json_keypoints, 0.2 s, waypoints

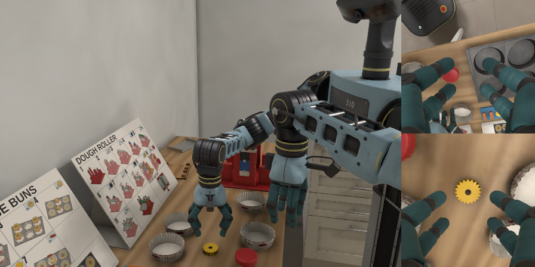R 472 24 76, 0 0 -100, 100 -9 0, 49, tips 19 -32 131, 19 33 131, -19 32 131, -19 -33 131. L 333 221 234, 0 0 -100, 55 84 0, 31, tips 19 24 131, 19 -23 131, -19 -23 131, -19 24 131. Base. Camera 546 813 612, -6 -95 -32, -100 7 -2
{"right": {"points": [471.9, 24.6, 196.2, 438.0, 27.3, 76.0, 506.6, 21.4, 76.3], "thumb": [18.8, -32.5, 131.3], "index": [18.6, 32.6, 131.2], "middle": [-18.6, 32.4, 131.1], "ring": [-18.6, -32.5, 130.9]}, "left": {"points": [333.3, 221.2, 354.5, 346.7, 242.4, 234.4, 318.9, 199.8, 234.5], "thumb": [18.7, 23.7, 131.2], "index": [18.6, -23.4, 130.9], "middle": [-18.6, -23.3, 130.8], "ring": [-18.6, 23.9, 131.5]}, "base": [0.0, 0.0, 0.000]}

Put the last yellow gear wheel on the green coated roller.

{"right": {"points": [472.1, 24.4, 143.6, 442.4, 26.9, 23.4, 502.8, 21.7, 23.7], "thumb": [18.8, -28.2, 130.8], "index": [18.6, 27.3, 130.7], "middle": [-18.6, 27.0, 130.6], "ring": [-18.6, -27.2, 130.4]}, "left": {"points": [333.1, 221.3, 354.4, 347.3, 242.5, 234.3, 318.7, 199.2, 234.5], "thumb": [18.8, 24.1, 130.3], "index": [18.6, -24.2, 130.2], "middle": [-18.6, -23.4, 130.8], "ring": [-18.6, 23.8, 131.5]}, "base": [0.1, -0.1, 0.000]}
